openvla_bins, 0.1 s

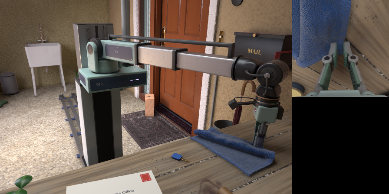R 364 145 694, 0 94 34, 27 -33 90, 10. Base. Camera 1291, 0 -94 -34

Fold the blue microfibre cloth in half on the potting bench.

128 128 127 128 127 128 20 128 128 128
